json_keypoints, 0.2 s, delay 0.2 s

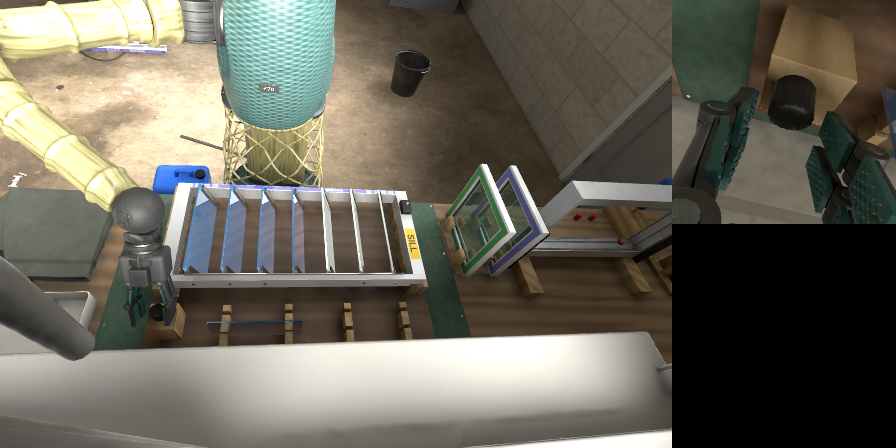R 866 -181 889, 56 4 -83, -7 100 0, 50. Base. Camera 1126 93 1648, -56 13 -82, 2 99 15
{"arm": {"points": [799.5, -185.1, 988.6, 868.5, -215.7, 888.9, 863.9, -145.9, 888.9]}, "base": [0.0, 0.0, 0.000]}

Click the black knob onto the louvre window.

{"arm": {"points": [799.2, -184.3, 982.2, 868.2, -214.9, 882.5, 863.6, -145.0, 882.5]}}
